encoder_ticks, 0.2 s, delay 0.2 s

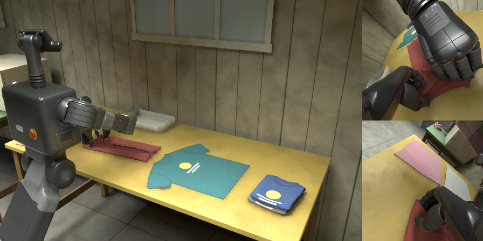R joints 62 -7 -90 72 68 -52 -12, 357 218 19, 0 -8 -100, 2 100 -8, 29, tips 15 24 124, 21 70 125, 4 67 125, -12 69 121, -28 72 109. L joints 44 45 -51 75 97 -67 -71, 479 245 17, 1 -6 -100, -15 99 -6, 31, tips 15 -23 124, 21 -70 125, 4 -69 125, -13 -68 122, -28 -70 109. Torso joints 338. Base. Camera -735 -1253 905, 74 55 -39, 59 -81 -2
2755,1972,1021,2862,2820,1455,1916,29,15,24,124,21,70,125,4,67,125,-12,69,121,-28,72,109,2545,2564,1472,2900,3156,1287,1237,31,15,-23,124,21,-70,125,4,-69,125,-13,-68,122,-28,-70,109,338,0,0,2048

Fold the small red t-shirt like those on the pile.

2754,1982,1021,2874,2819,1454,1919,17,15,30,124,21,63,125,4,59,125,-12,63,121,-28,63,109,2545,2558,1470,2900,3152,1291,1242,18,15,-30,124,21,-63,125,4,-61,125,-13,-58,122,-28,-62,109,337,0,0,2048
